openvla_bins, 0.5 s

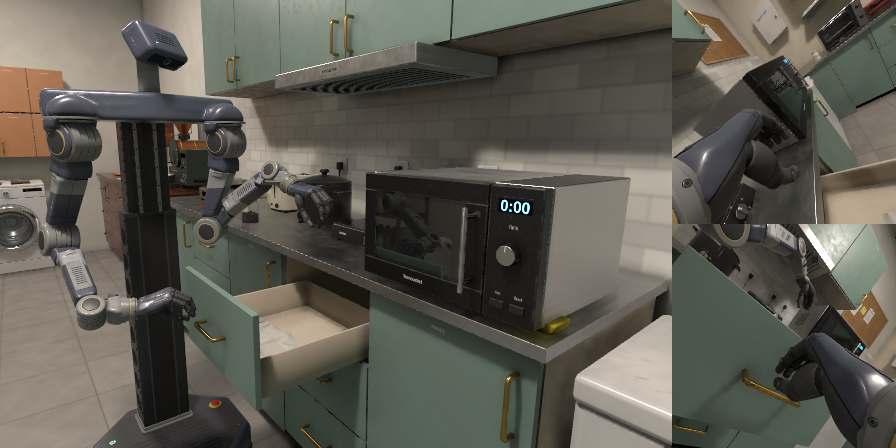R -416 253 1194, 66 59 46, 59 -79 16, 5, tips 15 37 124, 21 57 125, 4 57 125, -13 58 122, -28 59 109. L -57 -12 1271, 36 93 -12, -68 35 64, 45, tips 15 -17 125, 21 -76 125, 4 -77 126, -13 -77 122, -27 -79 110. Camera 1271, 0 -98 -19

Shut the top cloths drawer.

140 125 149 130 128 130 12 128 128 128 128 128 128 128 128 128 128 128 128 128 128 128 128 128 128 128 128 128 119 128 128 128 128 128 128 128 128 128 128 128 128 128 128 128
